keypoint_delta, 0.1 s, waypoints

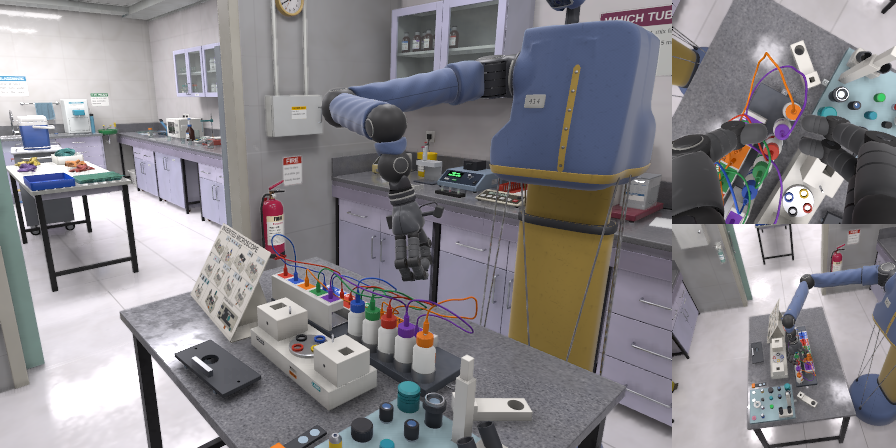R 200 411 1022, 26 96 -11, -42 1 -91, 38, tips 0 -31 158, 15 29 160, -15 29 160. Base. Camera 690, 0 27 96, 100 1 0

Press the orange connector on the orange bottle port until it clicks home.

R540557454439510521442509529t500500500i500500500m500500500 B500500500
